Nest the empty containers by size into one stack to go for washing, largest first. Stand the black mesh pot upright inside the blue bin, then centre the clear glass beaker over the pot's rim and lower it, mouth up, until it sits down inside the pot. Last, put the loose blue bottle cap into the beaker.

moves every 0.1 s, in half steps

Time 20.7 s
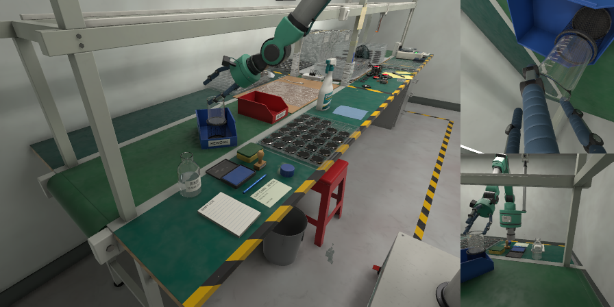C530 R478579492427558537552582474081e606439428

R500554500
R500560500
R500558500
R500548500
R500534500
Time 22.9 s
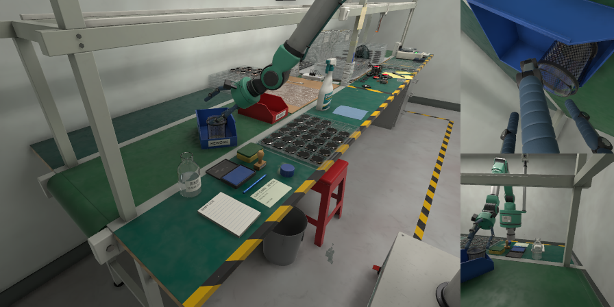C530 R479595492427557537551582474099e601451431

R544454476502500501500
R557454468
R568460457502498501500
R580472445502498504500
R581496436502498507500
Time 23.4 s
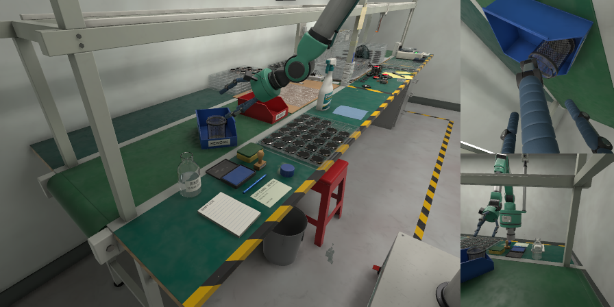C530 R494586483425555537550583475099e610437425

R578516434504498508497
R575530432505496509500
R575532432505496509500
R575532432505496509500
R574534433504496511500
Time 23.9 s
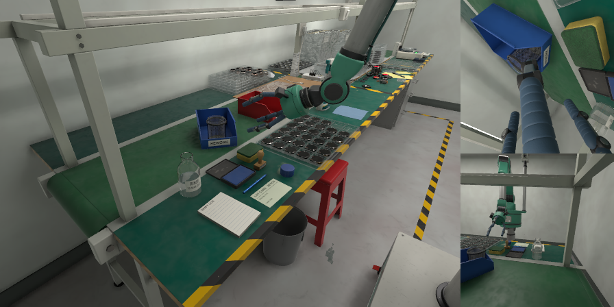C530 R517593463420547537543588481096e614437420

R575536432504494511500
R575534432504494511500e490532490
R574532433504496511500e487536487
R574536433504496511497e484544488
R576536430504494511500
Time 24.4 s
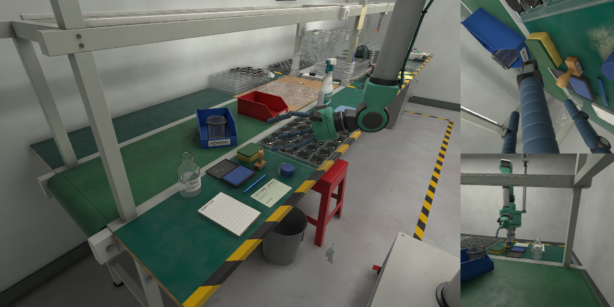C530 R534601448415540535537592485096e611445416

R572532432504494511500
R567530438503494510500
R559528447504494508500
R546522460502494507500
R532516472502496507500
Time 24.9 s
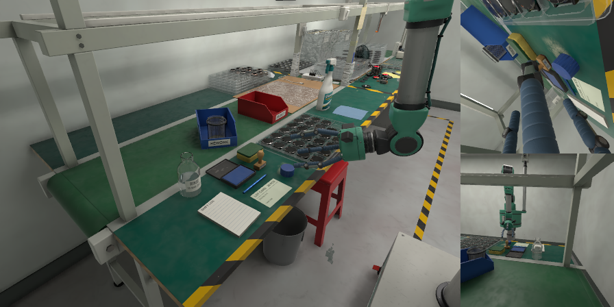C530 R552608432411532531530595489093e609457412

R515508484
hold
R500498500500500500500
hold
R497502500500500500497
